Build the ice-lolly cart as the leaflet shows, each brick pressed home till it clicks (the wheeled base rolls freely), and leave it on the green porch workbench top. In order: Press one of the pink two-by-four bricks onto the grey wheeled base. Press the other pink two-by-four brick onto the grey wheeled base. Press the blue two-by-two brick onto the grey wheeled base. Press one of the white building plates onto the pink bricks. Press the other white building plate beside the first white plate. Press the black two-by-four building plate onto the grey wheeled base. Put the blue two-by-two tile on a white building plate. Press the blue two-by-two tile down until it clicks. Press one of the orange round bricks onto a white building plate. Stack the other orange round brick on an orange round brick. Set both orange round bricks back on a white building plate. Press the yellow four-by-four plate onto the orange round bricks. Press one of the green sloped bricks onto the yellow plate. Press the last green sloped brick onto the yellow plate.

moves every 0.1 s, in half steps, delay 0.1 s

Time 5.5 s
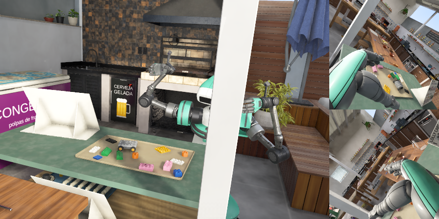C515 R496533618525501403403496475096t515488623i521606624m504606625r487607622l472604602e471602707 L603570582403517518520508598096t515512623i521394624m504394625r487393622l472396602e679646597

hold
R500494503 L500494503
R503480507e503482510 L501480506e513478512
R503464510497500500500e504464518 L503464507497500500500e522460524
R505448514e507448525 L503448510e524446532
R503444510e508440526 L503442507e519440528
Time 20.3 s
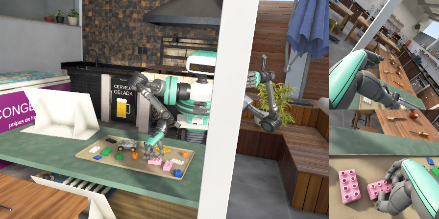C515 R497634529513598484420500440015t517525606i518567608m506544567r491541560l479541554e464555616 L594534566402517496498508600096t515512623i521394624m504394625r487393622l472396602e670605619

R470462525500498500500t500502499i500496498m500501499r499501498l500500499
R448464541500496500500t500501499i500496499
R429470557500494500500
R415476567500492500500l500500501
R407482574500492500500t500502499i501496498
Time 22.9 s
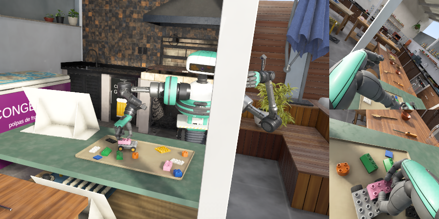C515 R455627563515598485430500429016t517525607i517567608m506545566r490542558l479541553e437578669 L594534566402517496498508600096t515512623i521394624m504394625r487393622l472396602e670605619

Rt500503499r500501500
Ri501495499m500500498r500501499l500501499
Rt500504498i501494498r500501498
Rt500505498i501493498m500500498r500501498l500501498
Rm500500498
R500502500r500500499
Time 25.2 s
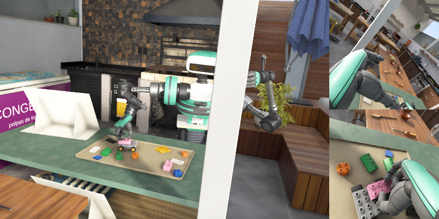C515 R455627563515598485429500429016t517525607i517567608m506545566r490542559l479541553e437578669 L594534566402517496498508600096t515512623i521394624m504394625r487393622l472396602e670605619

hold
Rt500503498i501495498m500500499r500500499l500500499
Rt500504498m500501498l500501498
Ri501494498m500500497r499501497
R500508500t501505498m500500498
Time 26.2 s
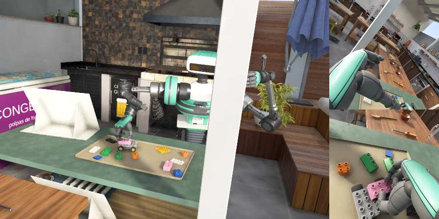C515 R455628563515598484429499429016t517525605i518568607m506545563r490543556l478541551e437578669 L594534566402517496498509600096t515512623i521394624m504394625r487393622l472396602e670605619

R499528502
R499528502
R499530502
R497532500
R497532500
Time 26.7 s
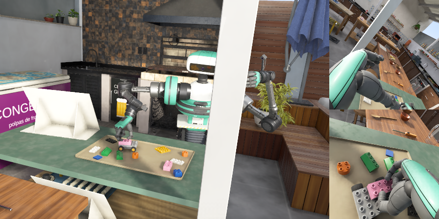C515 R455628563515598484430499429016t517525605i518568606m506545563r490543556l478541551e437578669 L594534567401517496498509600096t515512623i521394624m504394625r487393622l472396602e670605619

R497534500
hold
hold
hold
hold
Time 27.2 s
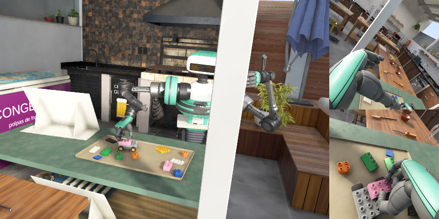C515 R455628563514598483430498429016t517525605i518568606m506545563r490543556l478541551e437578669 L594534567401517496498509600096t515512623i521394624m504394625r487393622l472396602e670605619

R497500498
R498498499t500504500i501494500
R498500499503500500500t500501499i500498499
Rt500500499i500501499
Rt500499499i500502499
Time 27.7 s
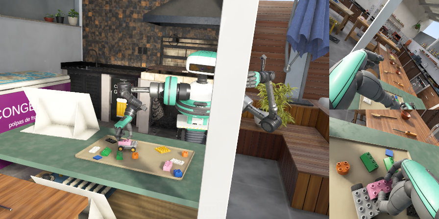C515 R455628563515598485430500429016t518525606i518568606m506545563r490543556l478541551e437578669 L593534566402517496498508600096t515512623i521394624m504394625r487393622l472396602e670605618

Rt500497499i500503499
Ri500502500
hold
Rm500499503r500499502l500499501
R502496501t499499501i499501501m500499504r500499504l501498502
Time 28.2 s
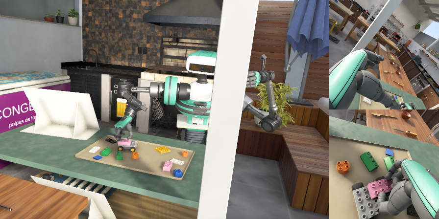C515 R455628563515598486429500429020t518522605i518571606m506545563r490542557l478541551e437578669 L593534566402517496498508600096t515512623i521394624m504394625r487393622l472396602e670604619

R507480497500496500500m500499504r500498503
R514466491502490501500i499501501m500499504r500499504l501499502
R531466473503478502500i500501500m500499505r500499504l500501504
R553476457504464505500i500501500m500500505r500500504l500500504
R572488441504452505500i500501500m500500504r500499503
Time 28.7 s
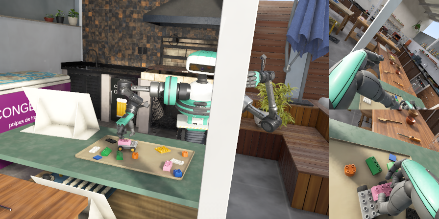C515 R461622558515598489440500420021t517522606i517572607m506543571r490540563l478540556e437571663 L593534566402517496498508600096t515512623i521394624m504394625r487393622l472396602e670604619

R581498435505444506500t500499501m500500503r500500502l500500502
R585504433504442508500m500500502r500500502e529436415
R588504433501442508500l501500502
R588504433501442508500
R587502434500440507500
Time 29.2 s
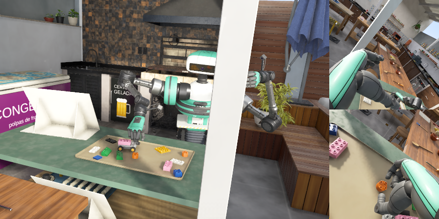C515 R482622542510600500485501401022t517521607i517572607m506543574r490540566l479539559e445555642 L593534566402517496498508600096t515512623i521394624m504394625r487393622l472396602e670604619

R586504436500442507500
R583504436498444506500
R578504440498446506500
R571504445498450506500
R564504452496458505500
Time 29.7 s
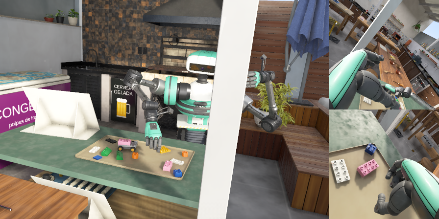C515 R502623527502600503532503405022t517521607i517572607m506543574r490540566l479539559e458554622 L594534566402517496498508600096t515512623i521394624m504394625r487393622l472396602e670604619

R556502459496464505500
R546504467495468504500
R537504472496474502500
R522504484497486500500
R507500493
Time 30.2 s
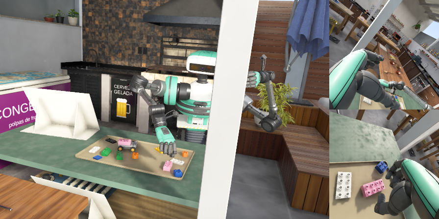C515 R513624519498600501554502416022t517521607i517572607m506543574r490540566l479539559e466559613 L594534566402517496498508600096t515512623i521394624m504394625r487393622l472396602e670604619

hold
R499498502500500500500
R499500502
hold
R498510499
R500526497498498499500
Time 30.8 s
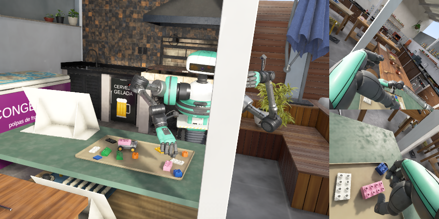C515 R512624518498600501554502416022t517521607i517572607m506543574r490540566l479539559e466560613 L594534566402517496498508600096t515512623i521394624m504394625r487393622l472396602e670604619

R501542496498498496500
R501546498
R501540498
R500532500
R500520500
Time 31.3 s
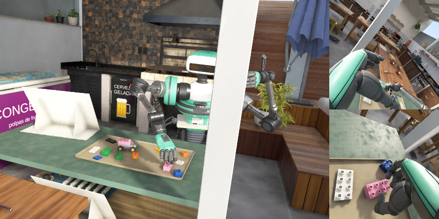C515 R513634518500600500555500417022t517521607i517572607m506543574r490540566l479539559e467564611 L593534566402517496498508600096t515512623i521394624m504394625r487393622l472396602e670604619

R499510502
hold
Ri500501501
Rt500505500i500496501
hold
Ri500495501
